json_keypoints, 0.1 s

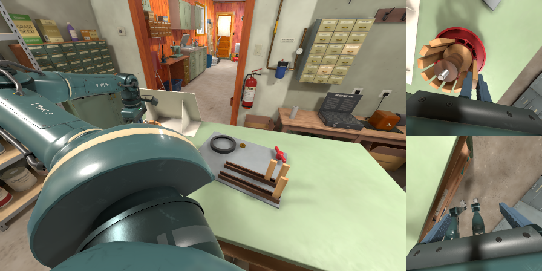R 379 -171 1079, 0 0 -100, 0 -100 0, 110. L 73 682 1029, 0 0 -100, -53 -85 0, 11. Base. Head 63 35. Camera 70 78 1388, 37 72 -58, 89 -46 0
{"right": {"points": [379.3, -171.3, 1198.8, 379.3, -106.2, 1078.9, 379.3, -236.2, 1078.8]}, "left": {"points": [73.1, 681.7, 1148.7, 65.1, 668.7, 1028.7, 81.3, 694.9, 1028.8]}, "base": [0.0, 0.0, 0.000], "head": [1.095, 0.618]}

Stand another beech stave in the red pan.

{"left": {"points": [73.4, 681.5, 1142.8, 68.2, 672.9, 1022.8, 79.0, 690.3, 1022.8]}}
